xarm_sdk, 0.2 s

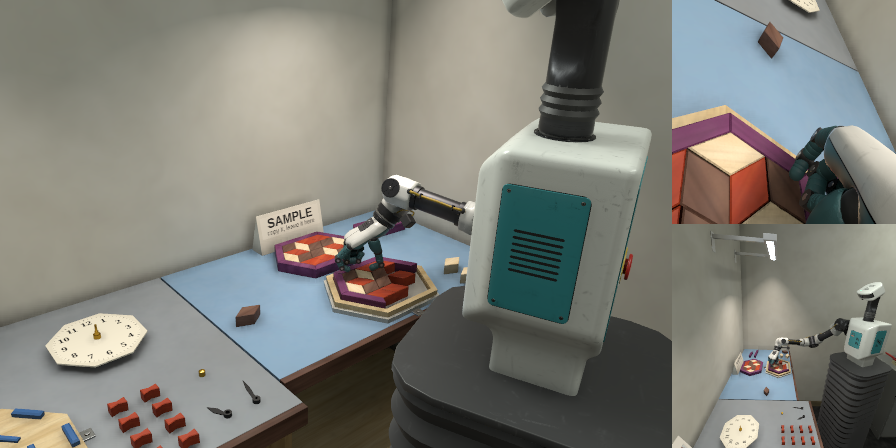R 461 -441 49, 0 0 -100, 78 62 1, 29, tips 16 17 107, 16 77 108, 6 44 74, -10 41 66, -22 39 59. Base. Camera -102 721 730, 44 -81 -39, -87 -49 2
arm.set_servo_cartesian([460.6, -441.0, 48.9, 179.7, -0.1, 128.5])
arm.set_gripper_position(257)
arm.move_thumb(16.1, 16.5, 106.7)
arm.move_index(16.2, 77.4, 107.8)
arm.move_middle(6.5, 43.6, 73.9)
arm.move_ring(-10.1, 40.5, 65.8)
arm.move_little(-21.7, 39.5, 59.3)
base.move(0.0, 0.0, 0.0)

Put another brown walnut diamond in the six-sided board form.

arm.set_servo_cartesian([483.9, -399.6, 56.3, 179.6, -0.1, 125.0])
arm.set_gripper_position(258)
arm.move_thumb(16.0, 16.1, 106.5)
arm.move_index(15.7, 77.1, 108.0)
arm.move_middle(6.5, 43.6, 74.0)
arm.move_ring(-10.2, 40.5, 65.4)
arm.move_little(-21.4, 39.4, 59.1)
base.move(0.0, 0.1, 0.0)
